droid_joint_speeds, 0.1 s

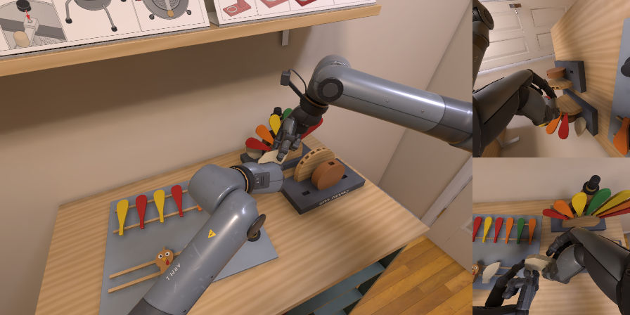R joints 59 60 -45 101 88 -82 82, 597 -129 212, -38 57 -73, 78 -23 -58, 25, tips 17 25 124, 25 67 125, 6 66 125, -13 40 67. L joints 34 29 -42 118 42 -52 -65, 574 -71 180, 81 -26 -52, 34 94 7, 8, tips 17 -29 123, 25 -63 124, 6 -45 64, -14 -43 57. Torso joints 710. Camera 195 109 592, 73 -22 -64, -33 -94 -5

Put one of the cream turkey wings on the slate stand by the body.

[0.00, 0.00, 0.00, 0.00, 0.00, 0.00, 0.00, 0.83, -0.001, 0.016, 0.000, -0.002, -0.018, 0.000, 0.000, -0.022, 0.001, 0.000, 0.000, 0.000, 0.00, 0.00, 0.00, 0.00, 0.00, 0.00, 0.00, 1.00, 0.000, 0.000, 0.000, 0.000, 0.000, 0.000, 0.000, 0.000, 0.000, 0.000, 0.000, 0.000, 0.000]
